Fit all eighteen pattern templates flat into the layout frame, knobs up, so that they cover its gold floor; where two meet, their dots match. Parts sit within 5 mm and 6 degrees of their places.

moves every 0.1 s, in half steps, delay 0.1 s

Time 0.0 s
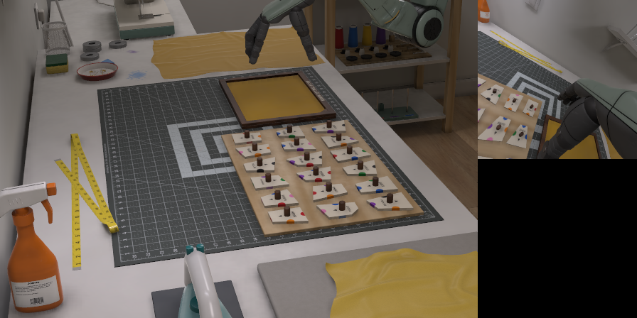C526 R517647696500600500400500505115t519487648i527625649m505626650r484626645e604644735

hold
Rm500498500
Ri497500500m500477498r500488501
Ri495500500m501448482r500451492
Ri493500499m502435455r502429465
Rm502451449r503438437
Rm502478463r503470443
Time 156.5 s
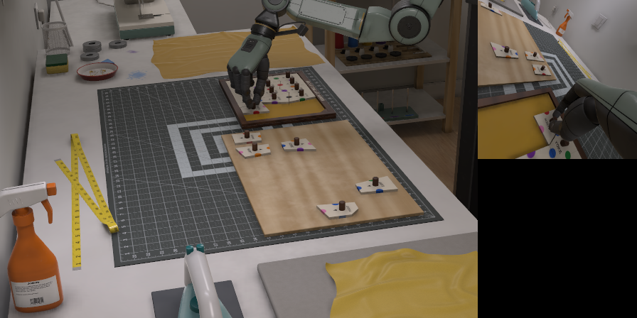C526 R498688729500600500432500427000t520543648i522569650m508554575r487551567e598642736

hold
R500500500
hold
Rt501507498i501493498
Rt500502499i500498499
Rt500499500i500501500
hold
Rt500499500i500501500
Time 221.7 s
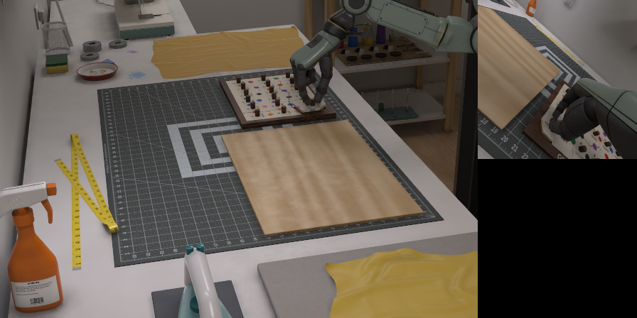C526 R537685723500600500405500469000t520544648i522570650m508554576r486552567e646650726

hold
R500498500500498500500
R500496500500492500500
R500496503500486500500
R500502503
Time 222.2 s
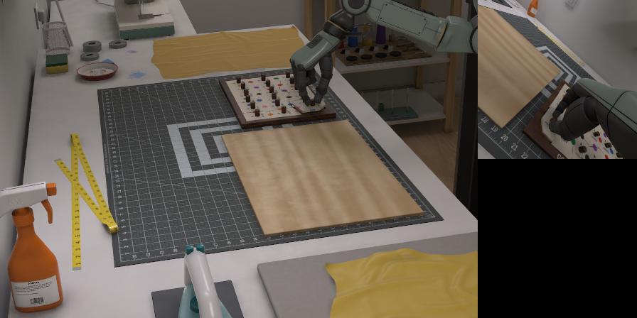C526 R537685723500600500406500466000t520544648i522570650m508554576r486552567e645650726

R499508501
R500508500
R501508499
R501506499500498500500
hold
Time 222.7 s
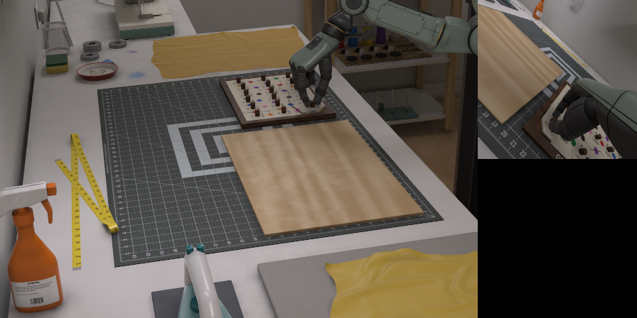C526 R537687723500600500407500463000t520544648i522570650m508554576r486552567e645650726

hold
R500494500
R501488501
R501490501
R500494500
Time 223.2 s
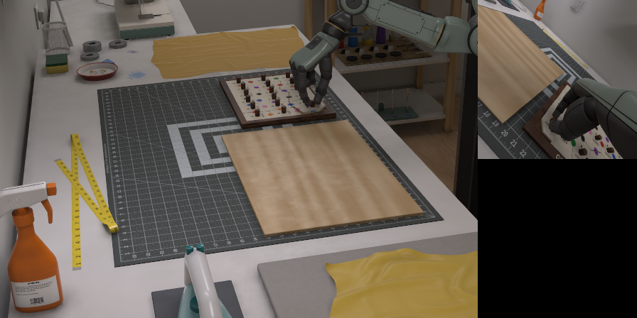C526 R537685723500600500407500462000t521544648i522570650m508554576r486552567e645650726

R500494500
R500492500
R500494500
hold
R500500500500502500500
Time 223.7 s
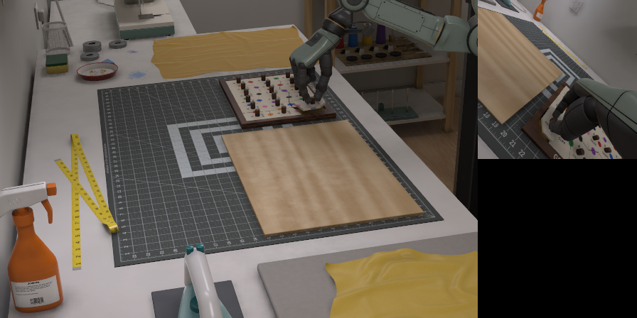C526 R537684723500600500407500462000t521544648i522570650m508554576r486552567e645651726

hold
hold
R502474493t501508498i501491497
R502450485
R500462470
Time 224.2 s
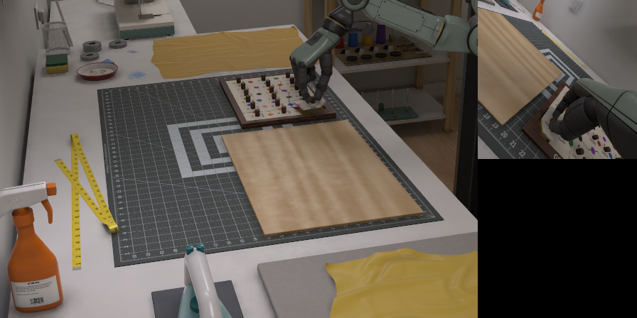C526 R537678722500600500407500463000t520543648i522570650m508554576r486552567e644651726

R498488453
R499498431
R501498415
R501500409
R500500411
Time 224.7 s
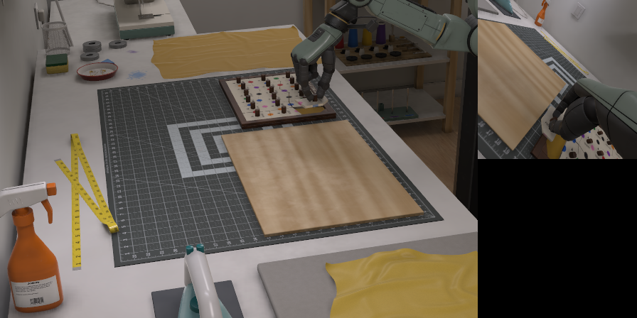C526 R537677702500600501407501463000t520543648i522570650m508554576r486552567e643651728

R501504424
R501510439
R501518456
R499520469
R499518482
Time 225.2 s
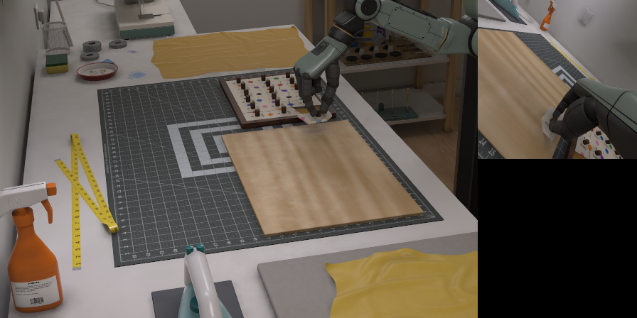C526 R537680687500600501407501463000t520543648i522570650m508554576r486552567e640651728

R500514492
R500510497
hold
hold
R500508500
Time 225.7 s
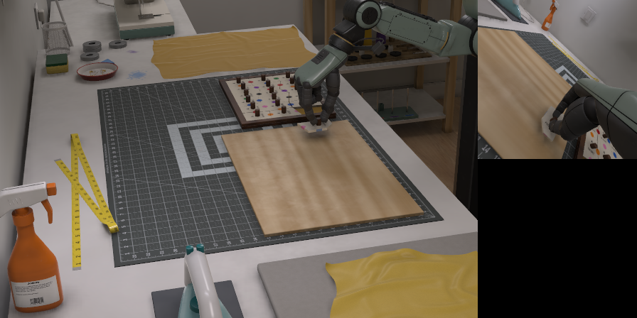C526 R537682685500600500407500463000t520543648i522570650m508554576r486552567e641651728

R501516499
R503518500
R500514500
R500510500
R500508500
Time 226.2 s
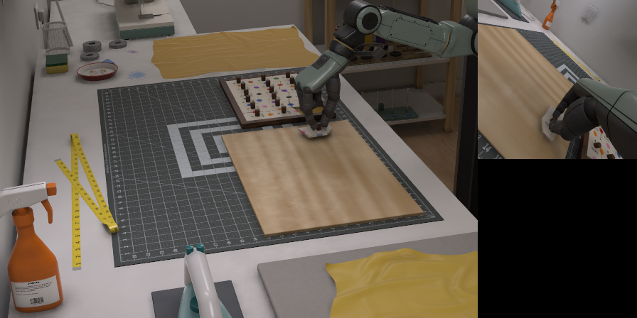C526 R537686685500600500407500463000t520543648i522570650m508554576r486552567e642651728

R500508500
R500506500
hold
hold
R500500500
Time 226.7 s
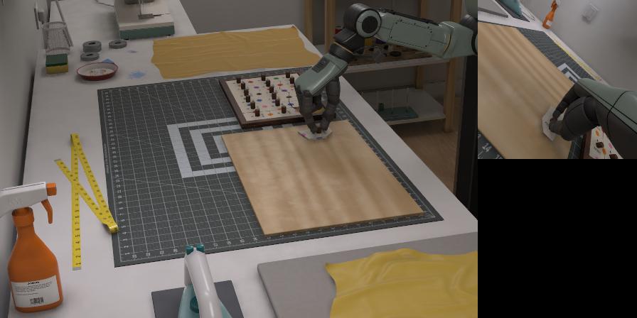C526 R537688685500600500407500463000t520543648i522570650m508554576r486552567e642651728

hold
Rt501506498i501494498
Rt500502499i500498499
Rt500499500i500501500
hold
Rt500499500i500501500
Rt500499500i500501500
Rt500497500i499503500
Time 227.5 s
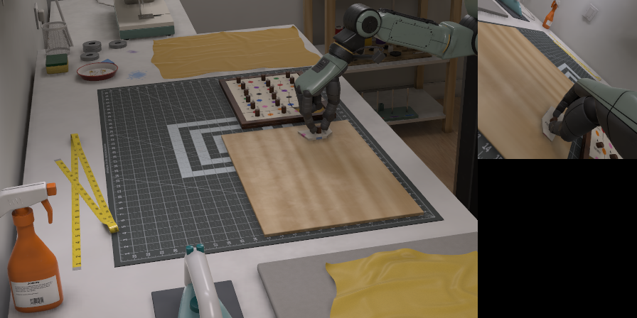C526 R537688685500600500407500463003t520541648i522572650m508554576r486552567e642651728

Rt500493500i499507500m500499503r500498503
Rt500492500i499508500m500500505r500497507
Rm500499509r500497509
Rm500499508r500498508
Rm500501505r500499506
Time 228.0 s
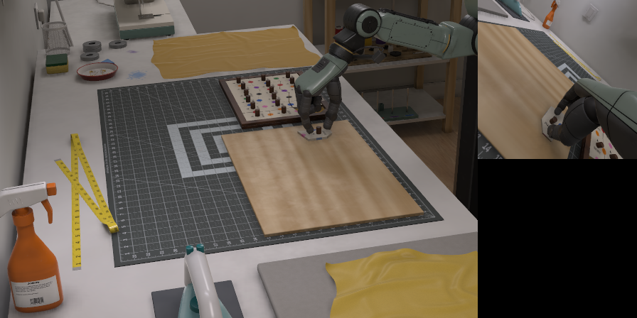C526 R537688685500600500407500463014t520533648i521580650m508552584r486548576e642651728

Rm500500503
Rm500500503
Rm500500502
Rm500500502
Rm500500502
hold
R500492500
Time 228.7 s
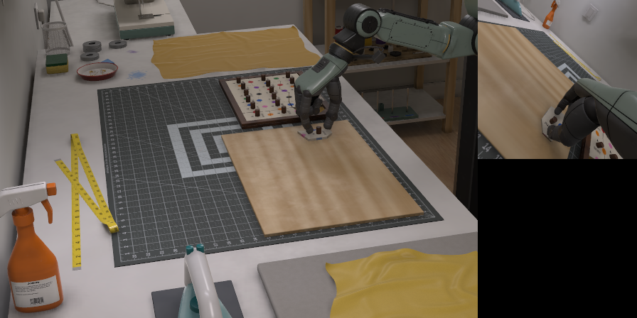C526 R537688685500600500407500463015t520533648i521580650m508552589r486548579e642651728

R500484500
R500476500
R500472500
R501472499
R500476497500498500500t500501500i500499500
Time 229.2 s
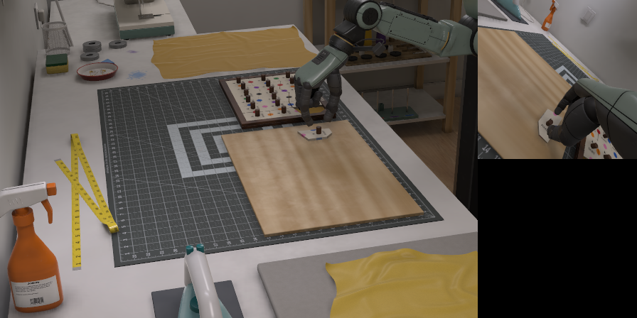C526 R537681685500600500407500463015t519533648i521580650m508552590r486548579e641651728

hold
R499502499t500505499i500495499m500500498r500501499
R500512497t500501500i500498500m499500500r500500501
R501514499t500502500i500498500r500501500
R500510500t500498501i500501501m500500501r500500501
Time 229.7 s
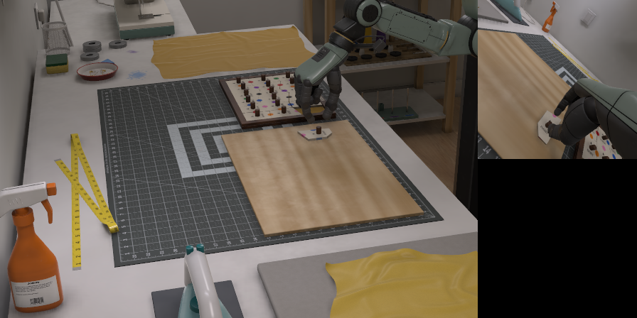C526 R537682685500600500407500462011t520535648i521578650m507552589r486549579e641651728

Rt500501500i500499500
Rt500499500i499500500
Ri500499500
R501502501
R500510503
R501518504t500501500i500498500
R500522503
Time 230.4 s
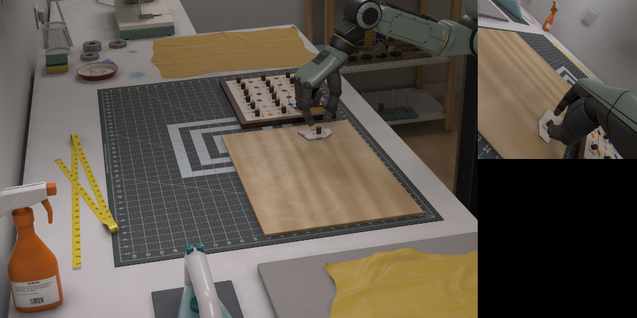C526 R537684685500600500407500462011t519534648i521577650m508552589r486549580e641651728

R500520500t501505499i501494498m500500498r500500498
R500514500t500502500i500497500m500500501r501500500
R500508500t500503500m500500501r500500501
R500504500r500500501
Rt500502500i500498499m500500499
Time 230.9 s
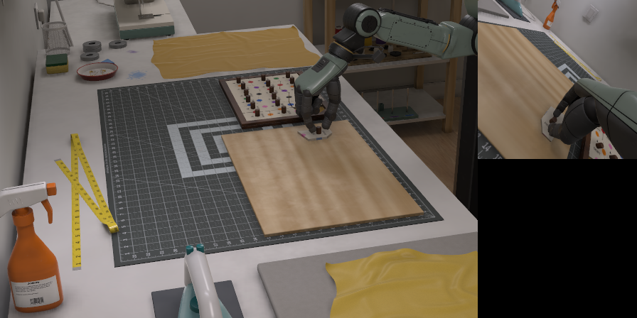C526 R537688685500600500407500462006t520538648i521573650m508552590r487548580e642651728

Rt500499501i500499500m499500500
Rt500502500i501497500
Rt499504500i500497500
Rt500505500i501495500
Rt500504500i500496500m501500500
Rt500501499i500499499
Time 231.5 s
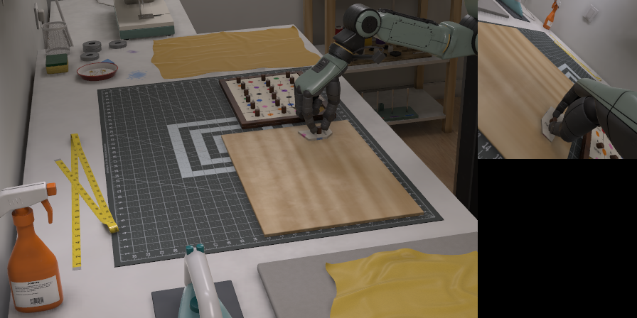C526 R537688685500600500407500462001t519541649i522570650m507552590r487549580e642651728

Rt501505498i501495498m500500498r500500498
Rt501509497i501492497m500499496r500500496
Ri501491497
Rm500500496r500500496
Rm500500496r500500497
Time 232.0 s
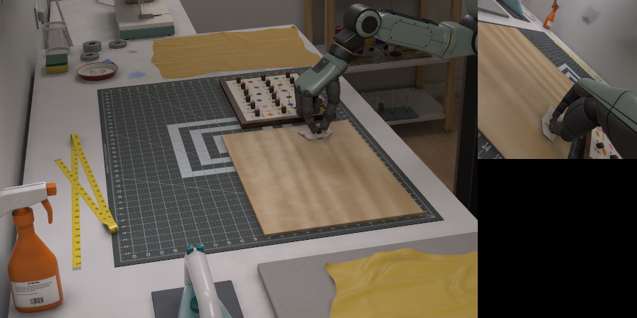C526 R537688685500600500407500462000t519542648i522568650m508552586r487549576e642651728

Rt501509498m500500496r500500497
Rm500500496r500501497
hold
R500496500m500500496r500501497
R500490500
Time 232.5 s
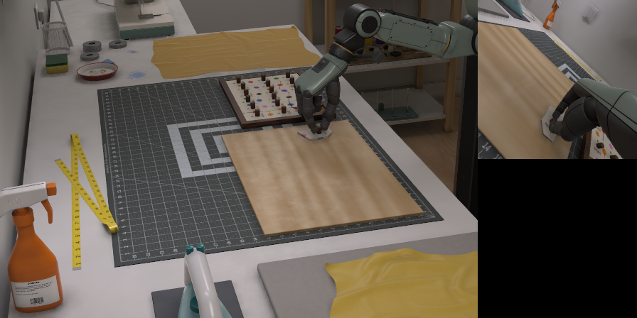C526 R537687685500600500407500462000t519542648i522568650m508552580r487550571e642651728

R501480504m500500497r500501497
R501472510m500501498
R499470523
R500472538500502500500m500501498r500501499
R499478558500504500500
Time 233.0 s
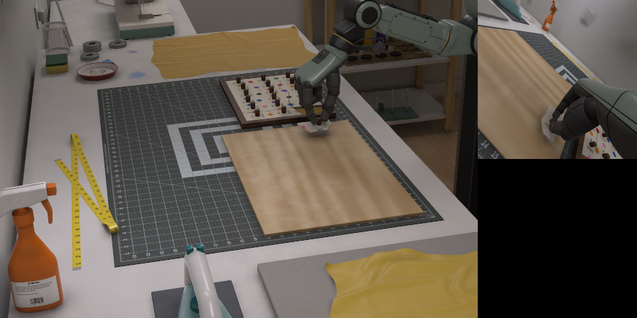C526 R537681689499600500407500463000t519542648i522568650m508553577r487551568e642651728

R498486575500506500500
R499492588501506499500
R497496592501506499500
R498504583
R498510569501504499500
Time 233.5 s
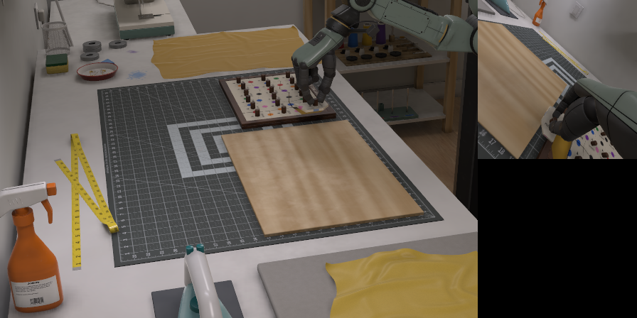C526 R537678711500600500406500467000t519542648i522568650m508553576r487551568e645651727

R499518552
R500524535
R499526523501502501500
R501522513
R501514507
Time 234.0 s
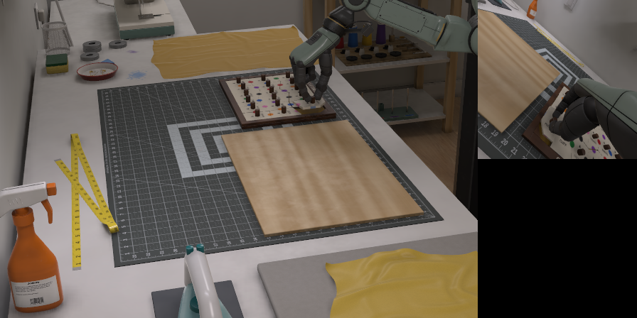C526 R536684722500600500405500469000t519542648i522568650m508553576r487551568e646650726

hold
hold
hold
R500500503
R501502504500498500500
R500506503
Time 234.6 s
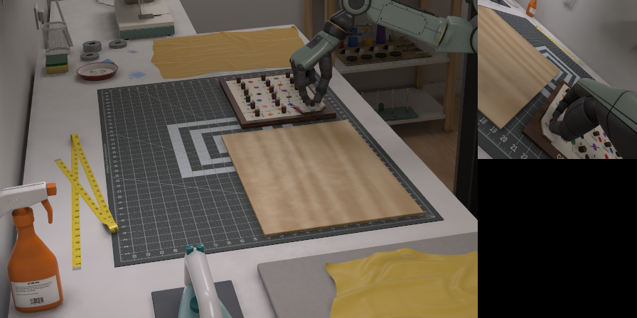C526 R537685723500600500405500469000t519542648i522568650m508553576r487551568e646650726

R499510501
R500510500
R500508500
R500506500
hold
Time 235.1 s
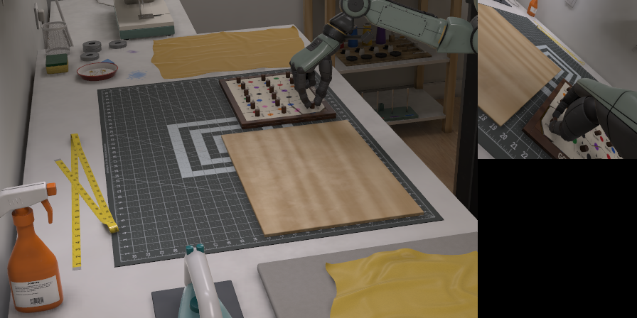C526 R536687724500600500405500468000t519542648i522568650m508553576r487551568e646650726

hold
R501496499
R501490499
R500488500
R500490500
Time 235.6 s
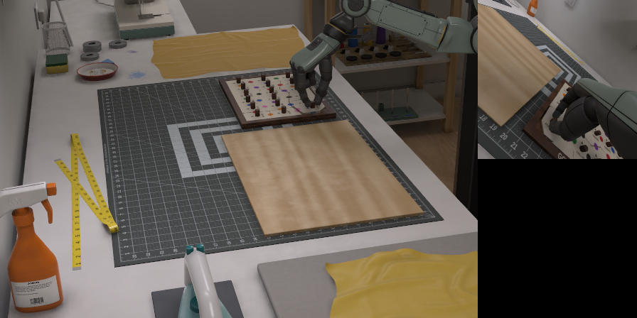C526 R537686723500600500405500468000t519542648i522568650m508553576r487551568e646650726

R500490497500502500500t502509497m500501500
R500490497500504500500
R500492497500506500500
hold
R501500499500502500500
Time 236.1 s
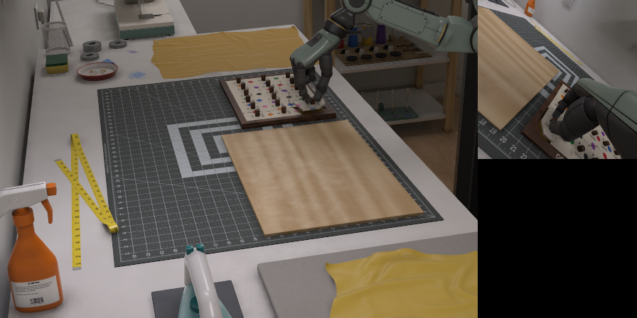C526 R537684723500600500404500471000t519542648i522569650m508554576r487551568e646650726

hold
hold
hold
R499502501
R499504501500498500500
R500506500
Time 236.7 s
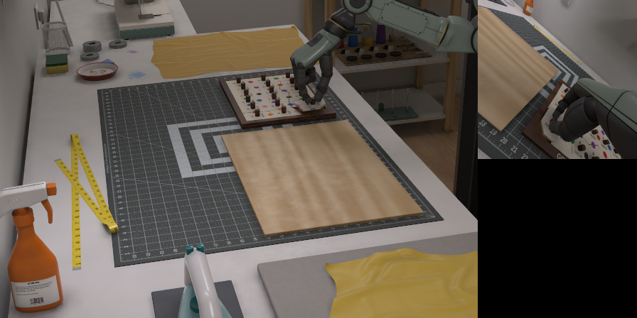C526 R537685723500600500404500471000t519542648i522569650m508554576r487551568e647650726

R500508500
R500510500
R500508500
R500506500500498500500
hold
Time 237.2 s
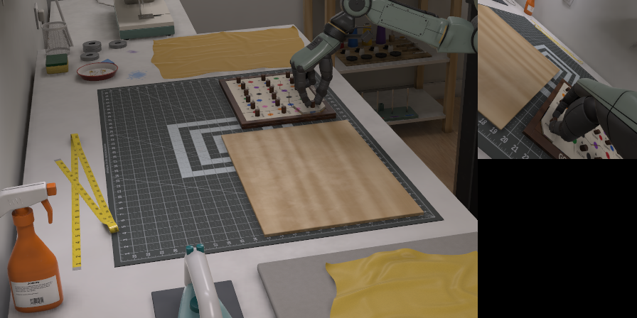C526 R537687723500600500404500470000t519542648i522569650m508554576r487551568e647650726

hold
R500500500
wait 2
R500492500
R500484500
R500476500
R501472499
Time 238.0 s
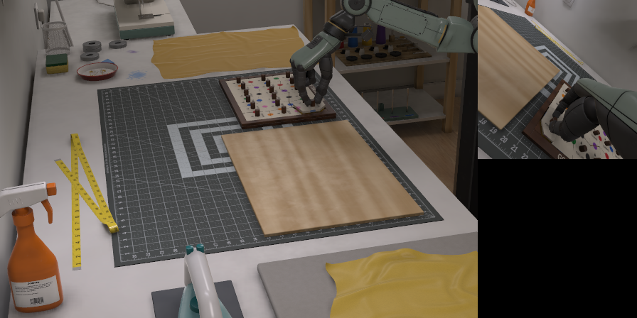C526 R537684723500600500405500470000t519542648i522569650m508554576r487551568e646650726

R500480494
R501488486
R500484470
R499478452
R500482432
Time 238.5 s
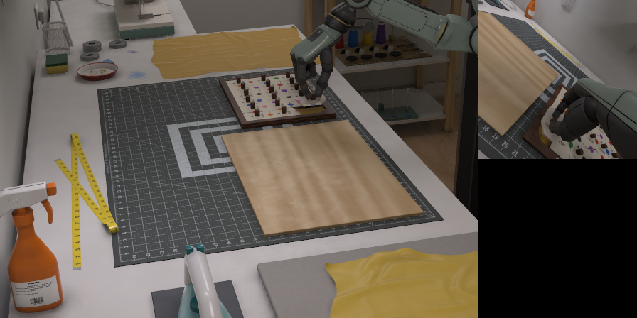C526 R537678716500600500404500470000t519542648i522569650m508554576r487551568e645650727

R502488417
R501494409
R500498411
R501504424
R500510441
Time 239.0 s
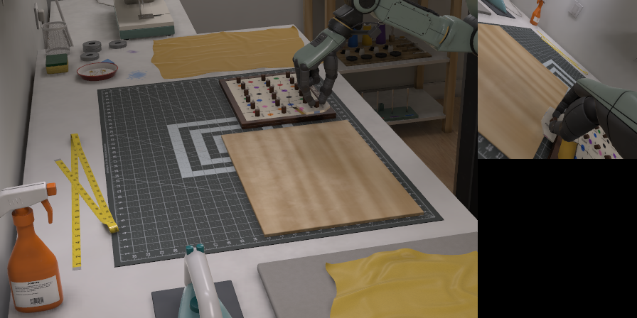C526 R537677693500600501404500470000t519542648i522569650m508554576r487551568e642651728

R502518458
R501520469
R499520482
R500514492
R502508496
